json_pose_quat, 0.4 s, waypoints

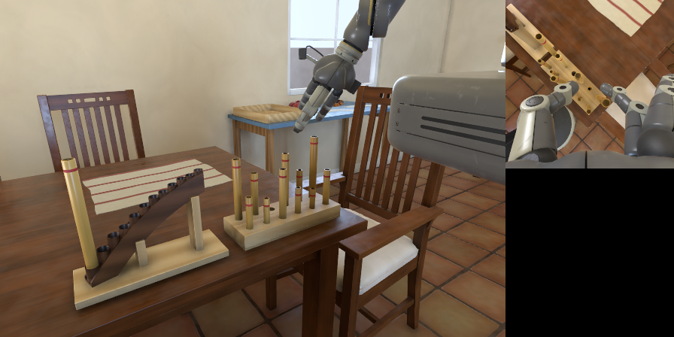R 561 65 262, 31 43 -85, 82 -57 0, 38, tips 0 -32 176, 30 122 159, 0 30 178, -30 122 159. Camera -145 426 402, 90 -28 -32, -31 -95 -3
{"arm": {"position": [0.561, 0.065, 0.262], "rotation": [0.128, -0.853, -0.443, -0.245], "gripper": 0.038, "thumb": [0.000, -0.032, 0.176], "index": [0.030, 0.122, 0.159], "middle": [0.000, 0.030, 0.178], "ring": [-0.030, 0.122, 0.159]}}

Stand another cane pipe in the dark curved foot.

{"arm": {"position": [0.577, 0.015, 0.247], "rotation": [0.122, -0.863, -0.424, -0.245], "gripper": 0.039, "thumb": [0.000, -0.033, 0.176], "index": [0.030, 0.126, 0.156], "middle": [0.000, 0.031, 0.178], "ring": [-0.030, 0.126, 0.156]}}
